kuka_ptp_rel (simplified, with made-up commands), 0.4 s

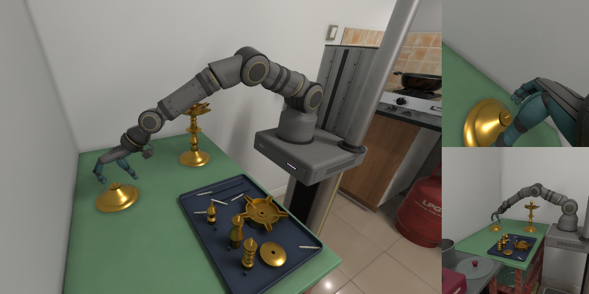R joints -1 60 -14 65 29 12 -16, 706 -82 87, 15 -3 -99, 97 -20 15, 73, tips 12 -23 97, 18 62 105, 3 62 105. Torso joints 575. Base. Camera 664 483 467, -44 -76 -48, -88 48 4

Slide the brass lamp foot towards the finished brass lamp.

PTP_REL {A1 9.93, A2 0.95, A3 14.45, A4 3.96, A5 -6.06, A6 -14.37, A7 -5.24}
GRIP(72.9)
